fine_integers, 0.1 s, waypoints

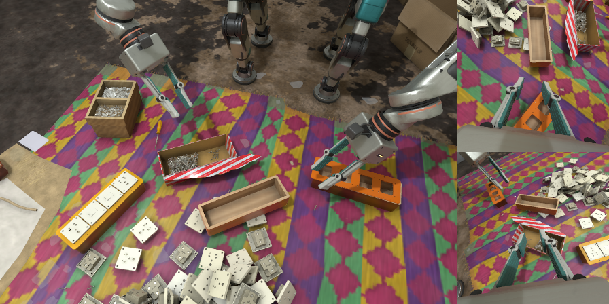R 559 -217 227, 26 63 -73, 93 -37 1, 34. L 584 183 134, 26 -43 -86, -88 -47 -2, 46. Camera 1033 85 772, -55 -20 -81, -33 95 -1
55942,-21726,22738,-21487,-14551,-8545,3432,58376,18336,13364,24128,-14498,6670,4554

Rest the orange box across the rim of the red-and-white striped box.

57163,-17970,23415,-20274,-15785,-7978,3436,59089,14942,13215,24508,-13341,7343,4551
